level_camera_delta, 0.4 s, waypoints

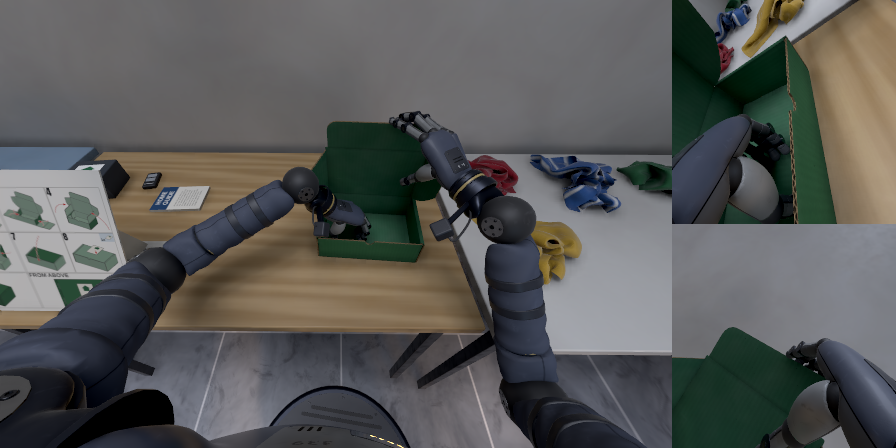R 131 272 429, -44 48 76, -24 -88 42, 96, tips 15 -12 123, 21 111 122, 4 108 125, -13 106 121, -27 103 103. L 34 505 388, -1 100 0, -97 0 -26, 47, tips 15 -16 124, 21 -78 125, 4 -78 125, -13 -78 122, -27 -80 109. Base. Head 8 49. Camera 1303, 0 75 66, 100 0 0

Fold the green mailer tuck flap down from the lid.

R497525465498500500496t500500499i499488504m501497501l498504498 L498512501498500503502t500499499i501493500m499502501r500500500 B500500500 E499500
